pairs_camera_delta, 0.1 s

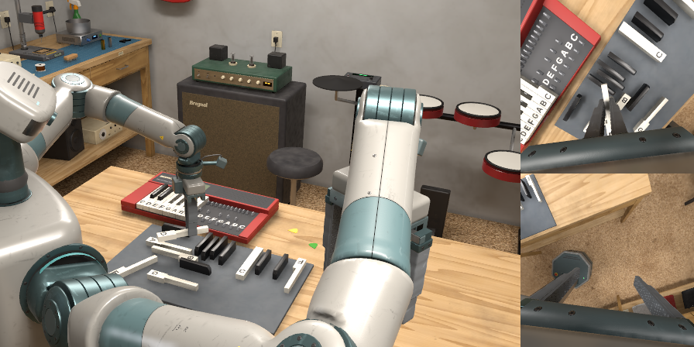R 151 162 827, -2 90 44, 63 35 -69, 128. L -187 152 1583, -3 90 43, 36 41 -84, 11. Base. Camera 1776, 2 -90 -44

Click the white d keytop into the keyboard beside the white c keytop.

R: position x=+0 y=+0 z=+0 | L: position x=+9 y=-30 z=+63 rotation rx=+0.9 ry=-14.2 rz=-7.4 grip=-11 | base forward=+0 left=+0 turn_left=+0.0
